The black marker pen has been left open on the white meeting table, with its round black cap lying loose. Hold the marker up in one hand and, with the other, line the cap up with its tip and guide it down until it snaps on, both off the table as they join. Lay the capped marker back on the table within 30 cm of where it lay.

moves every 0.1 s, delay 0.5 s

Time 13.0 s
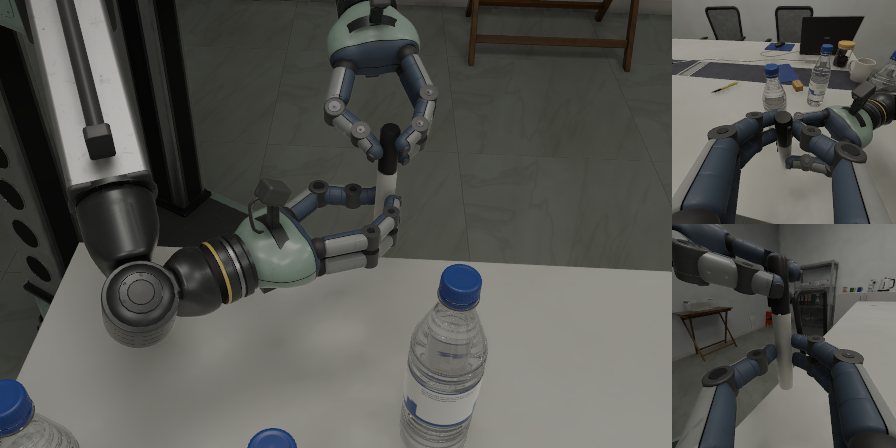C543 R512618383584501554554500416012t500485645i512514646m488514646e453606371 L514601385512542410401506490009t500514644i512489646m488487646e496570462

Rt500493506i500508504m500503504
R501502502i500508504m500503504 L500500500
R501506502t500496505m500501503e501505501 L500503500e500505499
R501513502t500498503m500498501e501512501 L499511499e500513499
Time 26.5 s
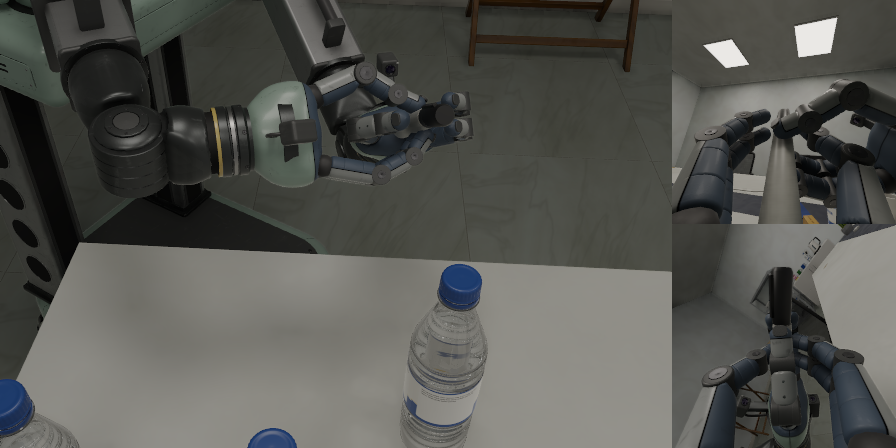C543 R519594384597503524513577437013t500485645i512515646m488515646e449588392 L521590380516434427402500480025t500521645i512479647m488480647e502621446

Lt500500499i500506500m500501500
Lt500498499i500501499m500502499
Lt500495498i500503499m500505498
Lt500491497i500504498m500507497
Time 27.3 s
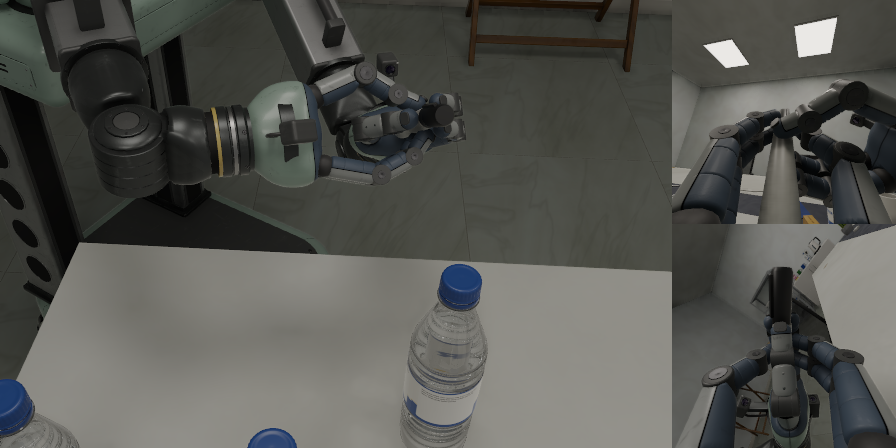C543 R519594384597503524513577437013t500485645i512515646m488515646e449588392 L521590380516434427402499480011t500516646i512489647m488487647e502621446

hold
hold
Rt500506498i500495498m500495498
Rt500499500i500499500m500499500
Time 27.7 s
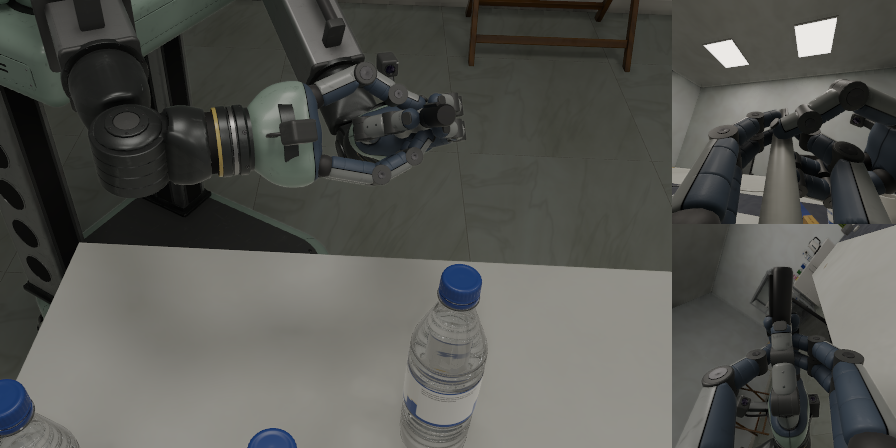C543 R519594384597503524513577437013t500485645i512515646m488515646e450588392 L521590380516434427402500480009t500514645i512489646m488488647e502621446

Rt500498500i500502500m500502500
Rt500496500i500504500m500504500
Rt500490500i500511500m500511500
Rt500488500i500512500m500512500
Rt500491500m500509500
Ri500505500
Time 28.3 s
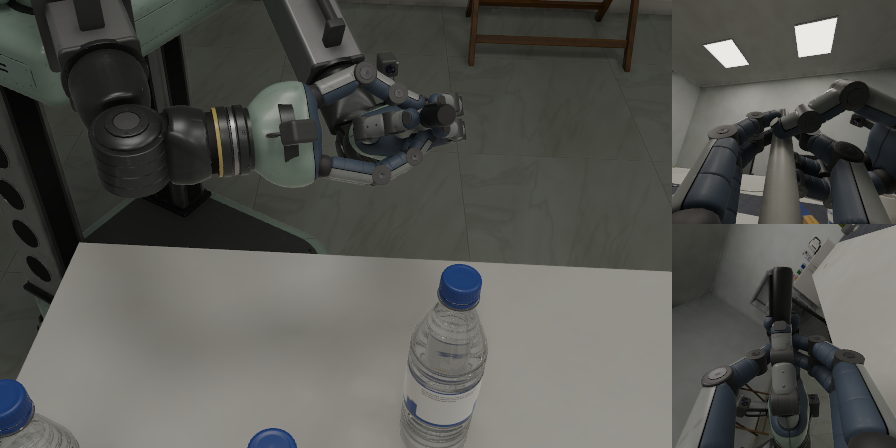C543 R519594384597503524513577437015t500484645i512515647m488516647e449588392 L521590380516434427402499480009t500514645i512489646m488488647e502621446

Rm500501500
hold
R500498499
R498495496
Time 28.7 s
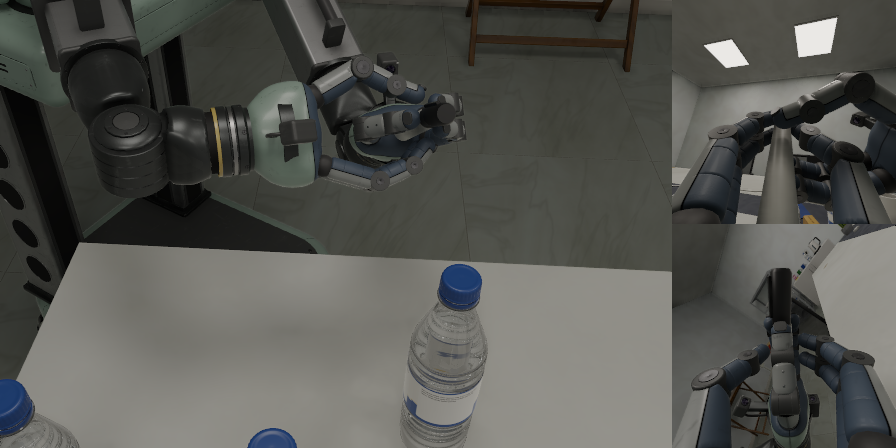C543 R519594384597503524513577437037t500472645i512526647m488527647e449588392 L521590380516434427402499480008t500514645i512489646m488488647e502621446

R498490490497500499500
R498485484493501498500
R501481480488501496500
R503479479484501495500
R506478481482501494500
R508479483481502494500
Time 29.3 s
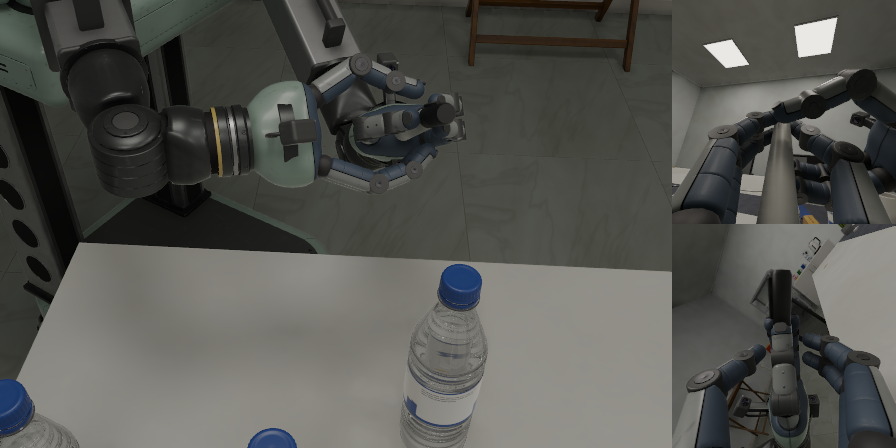C543 R518593383597503524513577437040t500471645i512528647m488528647e449587391 L521590380516434427402500480008t500514645i512489646m488488647e502621446

R508482486483502495500
R507486490486501496500
R505491494491501497500
R503495497
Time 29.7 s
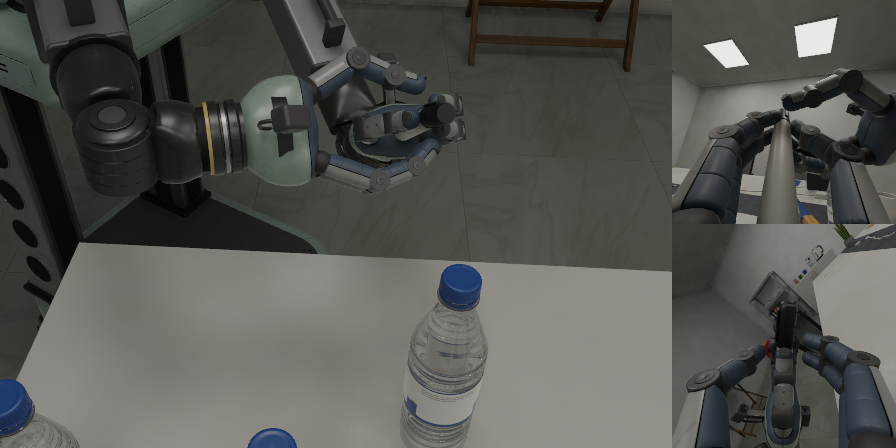C543 R518587376597502523515566427040t500471645i512528647m488528647e450583385 L521590380516434427402500480008t500514645i512489646m488488647e502621446

R501497499
hold
hold
hold
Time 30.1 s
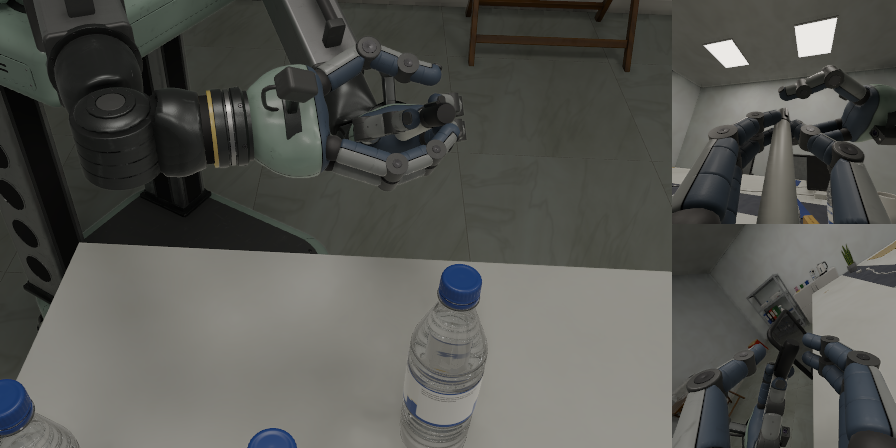C543 R521582372598501521517551416040t500471645i512528647m488528647e452580382 L521590380516434427402500480008t500514645i512489646m488488647e502621446

Rt500513501i500491502m500489500
hold
Rt500514500i500490501m500490500
Rt500510499i500487498
Ri500489498
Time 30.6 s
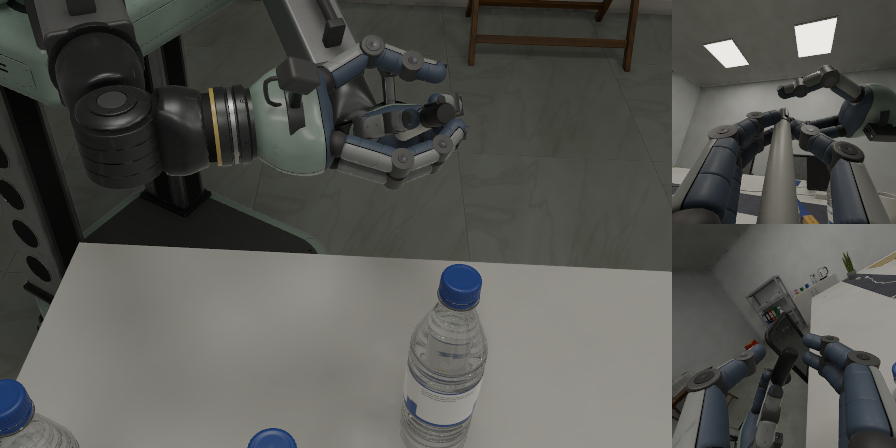C543 R521581371598500520518548414040t500471645i512528647m488528647e452579382 L521590380516434427402500480008t500514645i512489646m488488647e502621446

hold
Rt500504499m500497499
Rt500505499m500495498
Rt500505499m500494498
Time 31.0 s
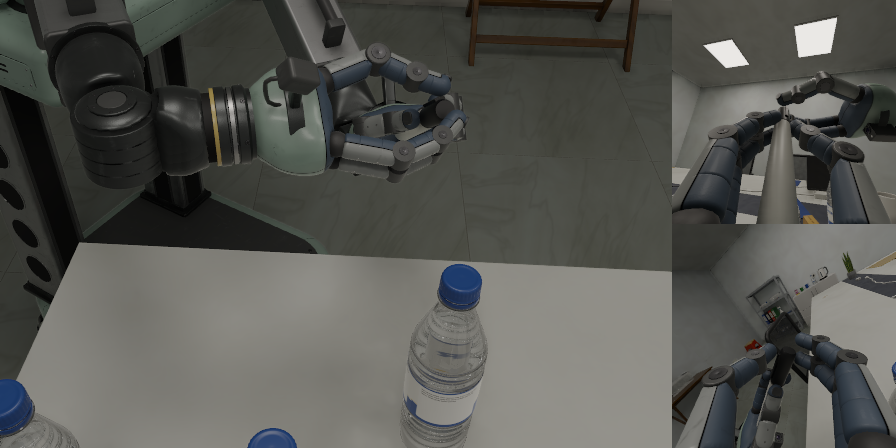C543 R521581371598500520518548414015t500486646i512518648m488518647e452579382 L521590380516434427402500480008t500514645i512489646m488488647e502621446

Rt500505499m500492497
Rm500491497
Rm500490497
hold
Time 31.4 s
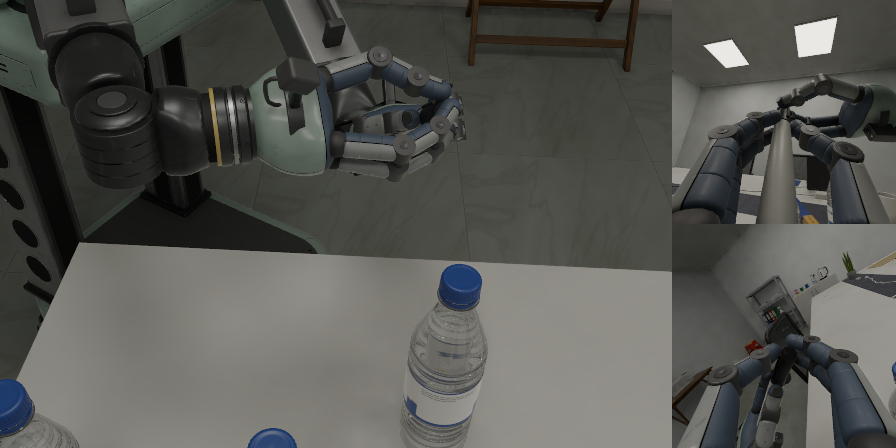C543 R521581371598500520518548414008t500489646i512510646m488518647e452579382 L521590380516434427402500480008t500514645i512489646m488488647e502621446

hold
R500499503
R500500504
R500502506 Li500504499m500509496
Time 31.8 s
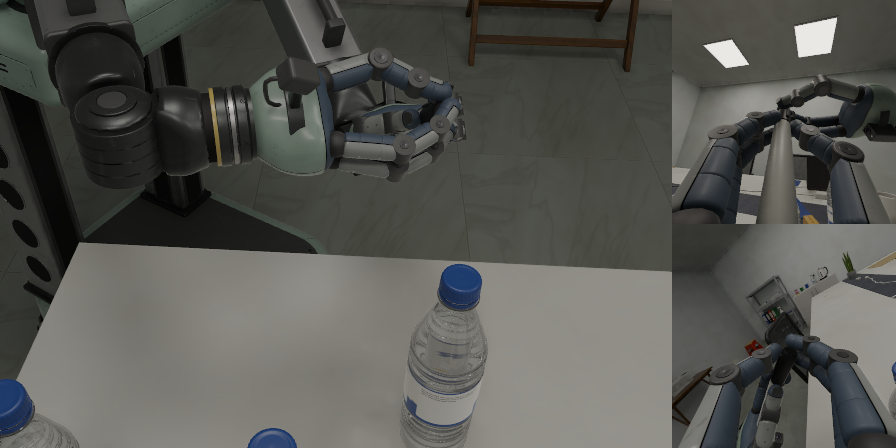C543 R521581371598500520518548414007t500489646i512510646m488517647e452579382 L521590380516434427402500480008t500514645i512489646m488488647e502621446

R499504507
R499505508
R499505508
R499504506t500500499m500499500
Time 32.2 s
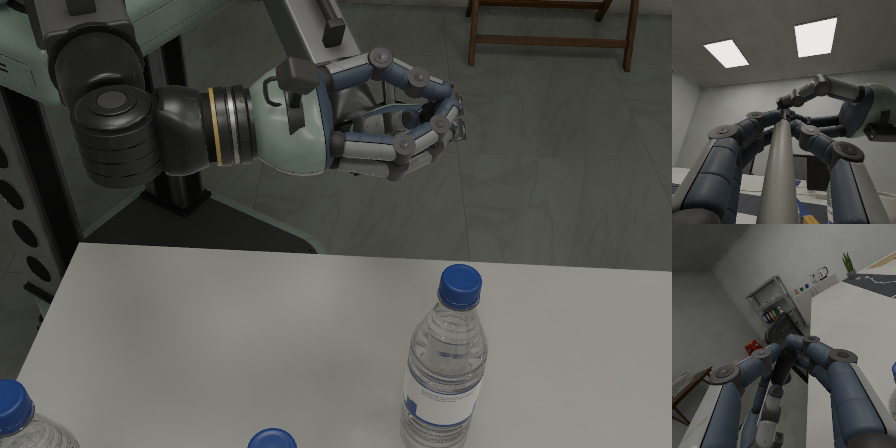C543 R521581371598500520518548414007t500489646i512510646m488517647e452579382 L521590380516434427402500480008t500514645i512489646m488488647e502621446

Rt500500498i500499500
Rt500500497i500498500m500498499
Rt500502497i500496499m500496498
Rt500504497i500494498m500495497
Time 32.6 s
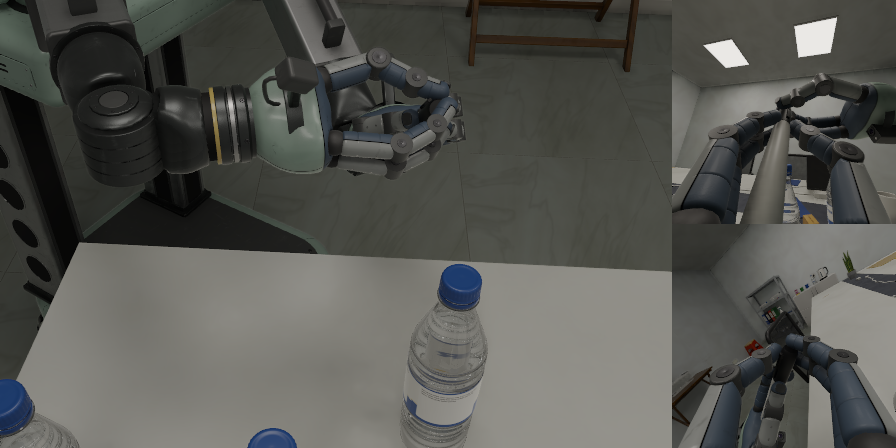C543 R521582373598500520518548414007t500489646i512510647m488517647e452580384 L521591380516434427402500480007t500513645i512489646m488489646e502621447

Rt500506499i500493498m500493497 Lt500494498m500508497
Lt500502502i500496502m500499501
Lt500521507i500474506m500476506
Lt500545505i500460505m500461505
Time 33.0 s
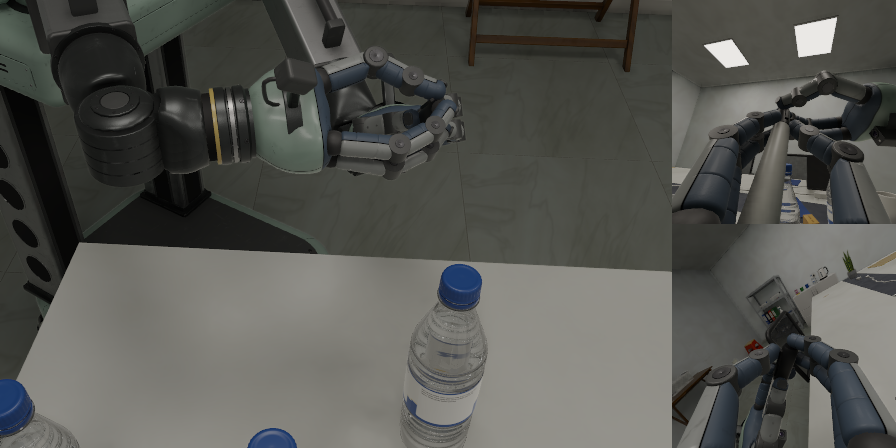C543 R521583374598500520517548414010t500487645i512511647m488518647e451581385 L521591381516434426402500480007t500513645i512489646m488489646e502621447

Lt500553500i500446499m500445500
Lt500542496i500465498m500464498
Lt500524495i500474495m500474495
Lt500511497i500487496m500486496
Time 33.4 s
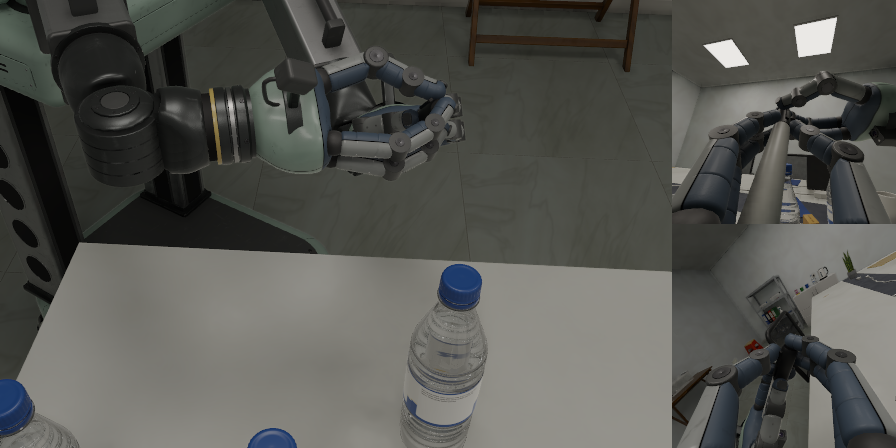C543 R521583374598500520517548414007t500488645i512509647m488517646e451581385 L521591381516434426402500480010t500514646i512487647m488488647e502621447

Lt500506498
Rt500501500i500501500m500499501 Lt500498499i500501498m500500498
R500500502t500502500i500502499m500498501 Lt500496499i500503499
R499500502t500503500i500503499m500497501
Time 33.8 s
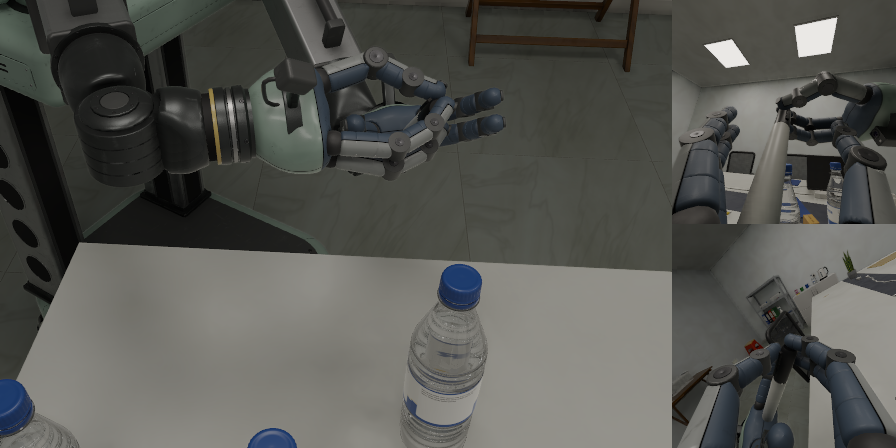C543 R521583374598500520518548414007t500488645i512509647m488517646e451581385 L521591381516434427402499480114t500567648i512437650m488437650e502621447

Rt500504500m500495500 Lt500496499i500504499m500503499
Rt500504500i500500499m500492499 Lt500496500i500504500m500504500
Rt500503499i500498500m500490497 Li500505500m500504500
Lt500497500i500505500m500505500
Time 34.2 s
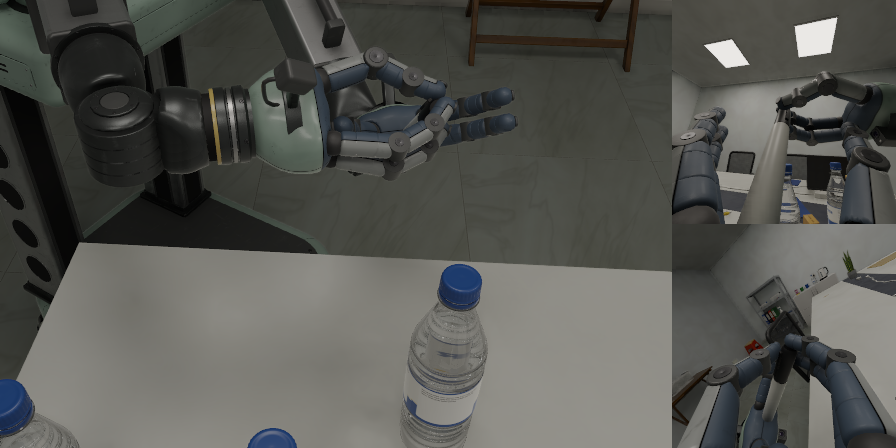C543 R521583374598500520518548414008t500488646i512510647m488518647e451581385 L521591381516434427402499480126t500573646i512430647m488429647e502621447

Lt500497500i500505500
Rt500499499i500497500m500498498 Li500505500m500504500
Rt500499498i500496500m500499498 Lt500497500i500505500m500504500
R500500502i500496500m500500498 Lt500497500i500505500m500504500
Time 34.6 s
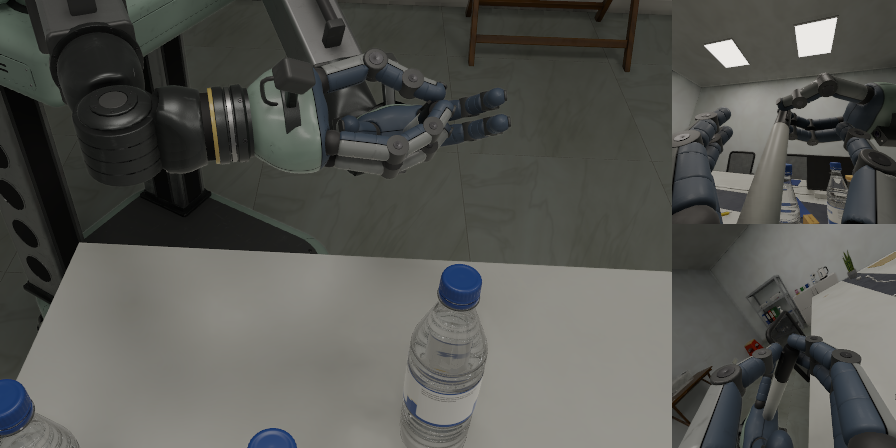C543 R520583374598500520518548414008t500490646i512512646m488519649e451581385 L521591380516434426402499480116t500567646i512435647m488434647e502621447

Rt500501498i500495500m500498498 Lt500497500i500505500m500504500
Rt500502499m500496498 Lt500497500i500505500m500505500
Rt500504499m500494498 Lt500497500i500505500m500505500
Lt500496500i500505500m500505500
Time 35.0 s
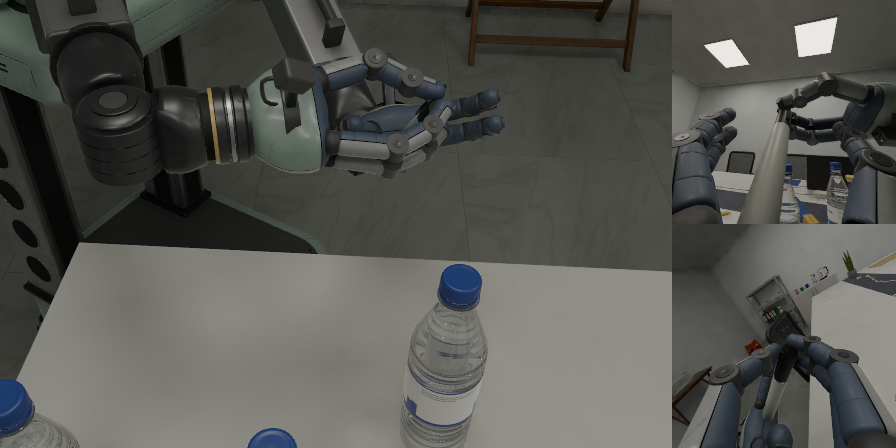C543 R520583374598500520518548414008t500489646i512511647m488518648e451581385 L521591380516434426402499480107t500564646i512440647m488439647e502621447

Lt500496500i500505500m500505500
Lt500496500i500505500m500505500
Rt500503501i500504499m500498501 Lt500496500i500505500m500505500
Rt500504501i500505499m500496501 Lt500496500i500505500m500505500
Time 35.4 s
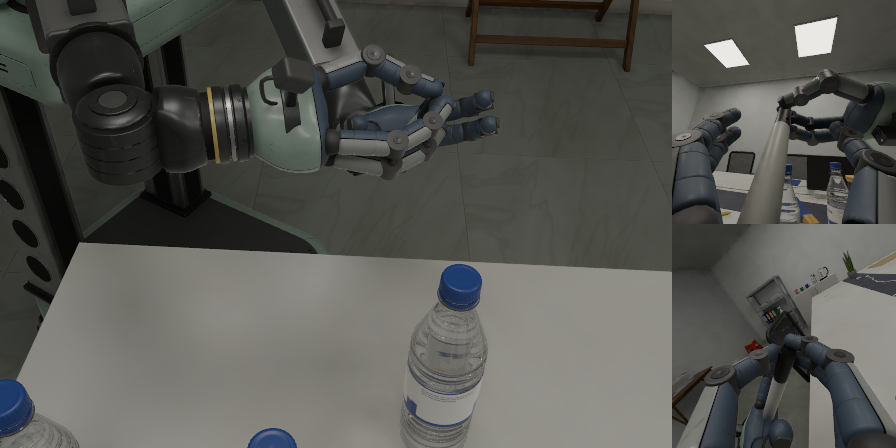C543 R520583374598500520517548414008t500487645i512508648m488518646e451581385 L521591381516434427402499480097t500559646i512447647m488445647e502621447

Rt500505501 Lt500496499i500505498m500505500
Rt500505500i500503499m500494500 Lt500496499i500505496m500505499
Rt500504499i500499499m500491498 Lt500496499i500506493m500505497
Rt500503497i500496499m500490497 Lt500496500i500505493m500505495
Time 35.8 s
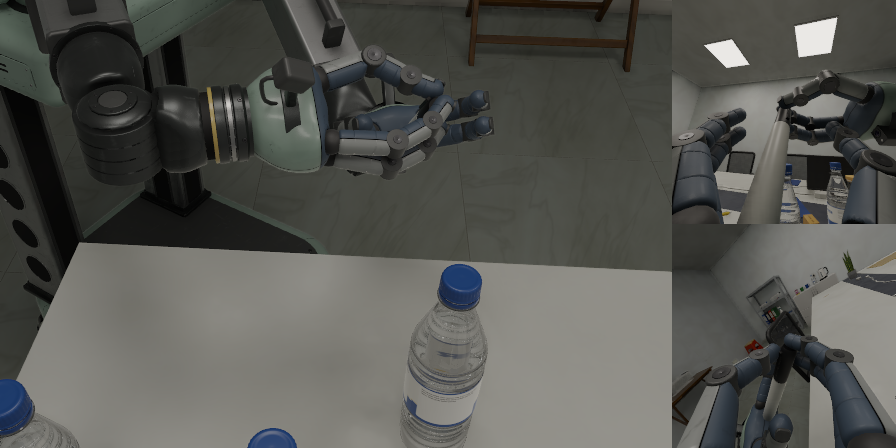C543 R520583374598500520517548414008t500488645i512508648m488517646e451581385 L521591381516434427402499480088t500556646i512452647m488450647e502621447

Lt500495500i500505493m500505493
Lt500495499i500504493m500505493
Lt500495497i500504493m500504493
Lt500494493i500504494m500504493
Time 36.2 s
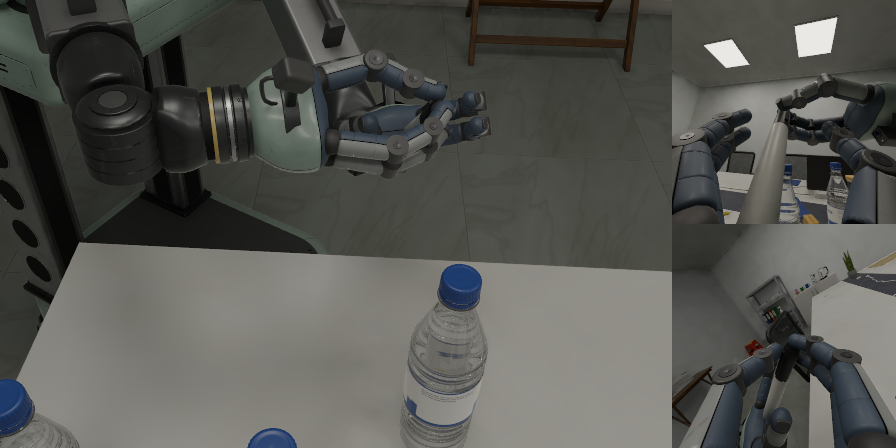C543 R520583374598500520518548414009t500491647i512514647m488520649e451581385 L521591380516434426402499480077t500551645i512458644m488455646e502621447

Lt500495493i500505496m500504493
Lt500495492i500505498m500505495
Lt500495494i500505500m500505498
Lt500495494i500505500m500505499
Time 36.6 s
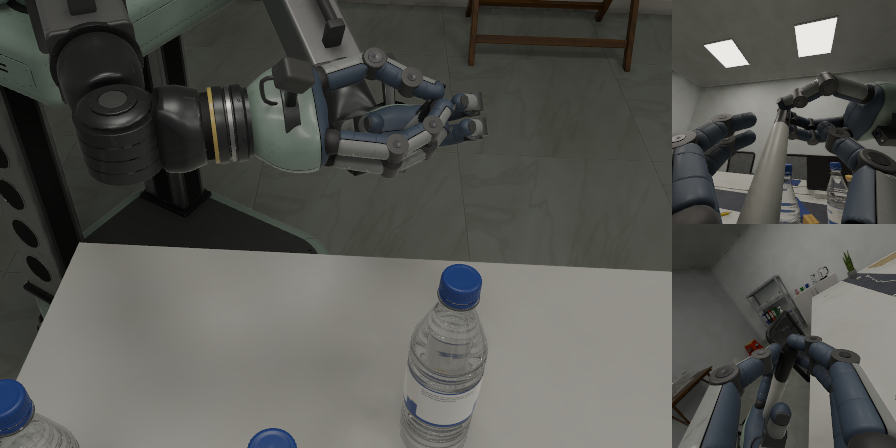C543 R520583374598500520518548414008t500489646i512511646m488518648e451581385 L521591381516434426402499480063t500544644i512466634m488463638e502621447

Lt500496495i500505501m500505500
Lt500496496i500505500m500505500
Lt500496498i500505500m500505500
Lt500496499i500505500m500505500
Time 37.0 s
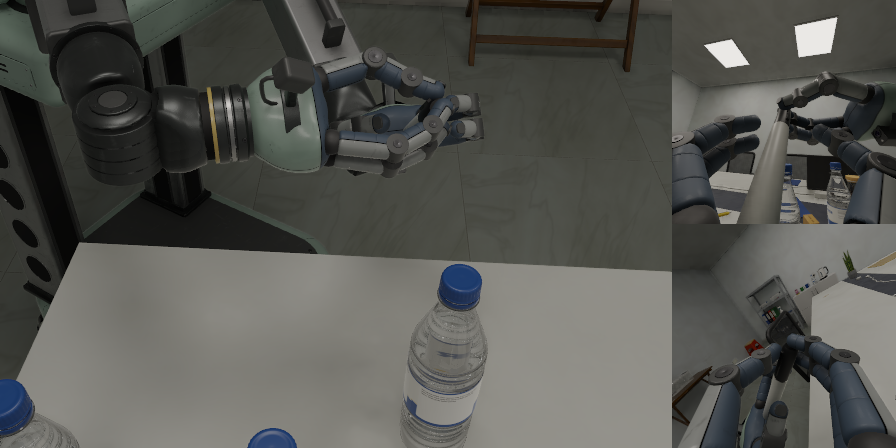C543 R520583374598500520518548414008t500489646i512511646m488518648e451581385 L521591380516434426402499480052t500538636i512470630m488468631e502621447

Lt500497500i500505500m500505500
Lt500494500i500505500m500505500
Lt500494500i500505500m500505500
Lt500494500i500505500m500505500
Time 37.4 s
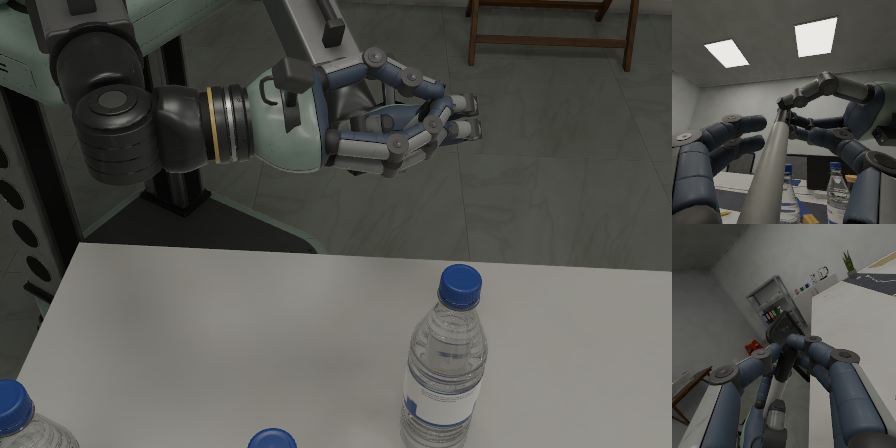C543 R520583374598500520518548414008t500489646i512511646m488518648e451581385 L521591380516434426402499480041t500533630i512476631m488474631e502621447

Lt500495500i500505500m500505500
Lt500496500i500505500m500505500
Lt500495500i500500499m500501500
Lt500495500i500499500m500499500
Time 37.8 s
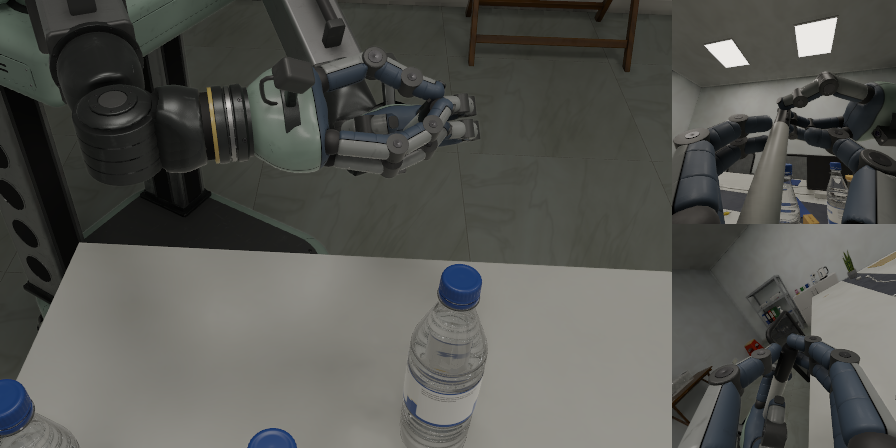C543 R520583374598500520518548414008t500489646i512511646m488518648e451581385 L521591380516434426402499480030t500528630i512482631m488479631e502621447

Lt500495500
Lt500495500
Lt500495500
Lt500495500
